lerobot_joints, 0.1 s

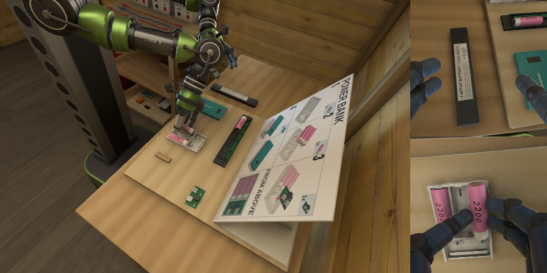R joints -27 12 70 -34 -105 -68, 455 -85 56, -11 0 -99, -1 100 0, 13, tips 0 -14 145, 12 15 146, -12 15 146. L joints 17 -20 103 58 -77 33, 457 190 120, 69 -14 -71, -21 -98 0, 80, tips 0 49 145, 12 -48 146, -12 -48 147. Torso joints 820. Base. Camera 695 -467 555, -25 58 -77, 87 48 8
{"right_j1.pos": -27.5, "right_j2.pos": 11.8, "right_j3.pos": 70.4, "right_j4.pos": -33.8, "right_j5.pos": -104.8, "right_j6.pos": -67.5, "right_grip.pos": 10, "right_thumb_x.pos": 0.0, "right_thumb_y.pos": -14.3, "right_thumb_z.pos": 144.6, "right_index_x.pos": 11.5, "right_index_y.pos": 15.4, "right_index_z.pos": 146.3, "right_middle_x.pos": -11.5, "right_middle_y.pos": 15.3, "right_middle_z.pos": 146.5, "left_j1.pos": 16.6, "left_j2.pos": -19.5, "left_j3.pos": 102.8, "left_j4.pos": 57.8, "left_j5.pos": -76.5, "left_j6.pos": 33.2, "left_grip.pos": 64, "left_thumb_x.pos": 0.0, "left_thumb_y.pos": 49.4, "left_thumb_z.pos": 145.4, "left_index_x.pos": 11.5, "left_index_y.pos": -48.1, "left_index_z.pos": 146.5, "left_middle_x.pos": -11.5, "left_middle_y.pos": -48.2, "left_middle_z.pos": 146.8, "t1.pos": 819.8, "forward.pos": 0.0, "left.pos": 0.0, "turn_left.pos": 0.0}

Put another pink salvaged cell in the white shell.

{"right_j1.pos": -27.4, "right_j2.pos": 12.1, "right_j3.pos": 69.3, "right_j4.pos": -33.6, "right_j5.pos": -103.5, "right_j6.pos": -66.8, "right_grip.pos": 0, "right_thumb_x.pos": 0.0, "right_thumb_y.pos": -10.4, "right_thumb_z.pos": 143.7, "right_index_x.pos": 11.5, "right_index_y.pos": 10.4, "right_index_z.pos": 145.3, "right_middle_x.pos": -11.5, "right_middle_y.pos": 10.3, "right_middle_z.pos": 144.5, "left_j1.pos": 16.6, "left_j2.pos": -19.6, "left_j3.pos": 102.8, "left_j4.pos": 57.8, "left_j5.pos": -76.5, "left_j6.pos": 33.2, "left_grip.pos": 64, "left_thumb_x.pos": 0.0, "left_thumb_y.pos": 49.1, "left_thumb_z.pos": 145.4, "left_index_x.pos": 11.5, "left_index_y.pos": -48.2, "left_index_z.pos": 146.4, "left_middle_x.pos": -11.5, "left_middle_y.pos": -47.8, "left_middle_z.pos": 146.8, "t1.pos": 819.9, "forward.pos": 0.0, "left.pos": 0.0, "turn_left.pos": 0.0}
